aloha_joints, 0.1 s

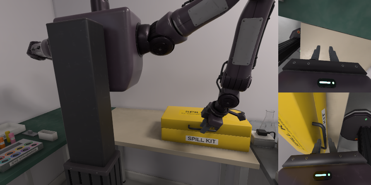R joints 48 126 -118 127 -3 15 -13, 181 -398 119, 43 34 -84, -90 7 -43, 25. L joints 99 70 -123 123 -68 -11 54, 348 289 133, 0 1 -100, 100 6 0, 30. Torso joints 820. Base. Camera -511 -298 450, 94 27 -22, 27 -96 -5
[1.722, 1.213, -2.145, 2.147, -1.179, -0.189, 0.942, 0.27, 0.829, 2.204, -2.062, 2.225, -0.047, 0.265, -0.219, 0.23, 0.820, 0.000, 0.000, 0.000]

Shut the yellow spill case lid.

[1.722, 1.213, -2.145, 2.146, -1.179, -0.189, 0.942, 0.27, 0.810, 2.245, -2.040, 2.238, -0.059, 0.294, -0.224, 0.22, 0.820, 0.000, 0.000, 0.000]
